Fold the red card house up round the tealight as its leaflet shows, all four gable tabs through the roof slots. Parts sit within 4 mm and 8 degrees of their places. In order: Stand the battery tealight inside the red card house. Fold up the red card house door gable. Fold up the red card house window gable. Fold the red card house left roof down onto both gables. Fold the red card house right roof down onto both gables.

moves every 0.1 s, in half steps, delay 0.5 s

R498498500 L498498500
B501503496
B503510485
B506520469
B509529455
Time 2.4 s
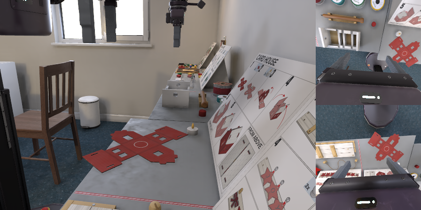C515 R470500366500600500511500599110e413411322 L516506481500600500489500401110e454420520

B512537444
B514542436
B516545431
B516545430
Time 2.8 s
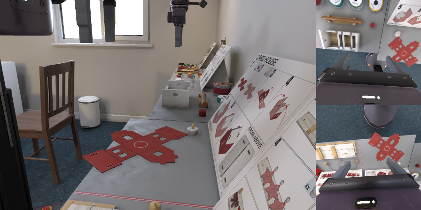C515 R469500365500600500515500599110e412411323 L519506478500600500486500401110e456420520

B516543432
R496500499 L496498499 B514539438
B511534447
B508527458
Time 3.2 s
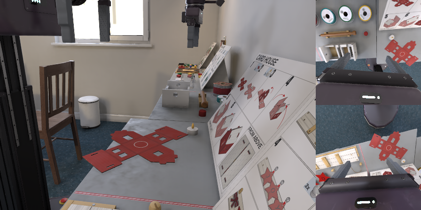C515 R464500365500600500532500595110e400411332 L533506468500600500468500405110e476420519

B506518472
B503508488
hold
hold
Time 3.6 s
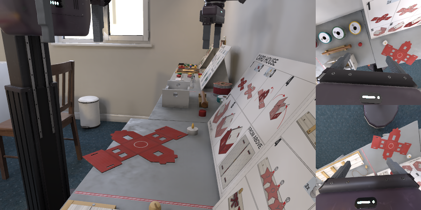C515 R458500365500600500550500586110e388411346 L546506452500600500450500414110e501420512

hold
hold
hold
hold
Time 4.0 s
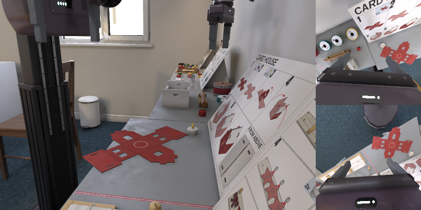C515 R455500366500600500556500583110e383411352 L549506446500600500444500417110e511420508

hold
hold
hold
hold
